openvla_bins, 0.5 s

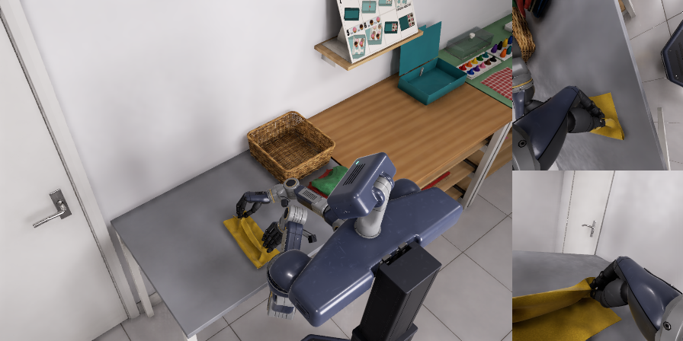R -61 183 1944, -56 78 26, -82 -51 -26, 0, tips 14 40 124, 23 50 126, 4 48 125, -13 47 121, -28 49 109. L 55 300 1835, -58 76 30, -24 20 -95, 0, tips 15 -40 126, 20 -52 126, 3 -50 127, -12 -47 122, -28 -49 109. Base. Camera 2389, 0 -69 -73

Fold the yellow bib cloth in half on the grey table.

119 126 116 128 128 128 0 128 128 128 128 128 128 128 128 128 128 128 128 128 128 128 117 126 112 126 129 129 0 128 128 128 128 128 128 128 128 128 128 128 128 128 128 128 128 128 128
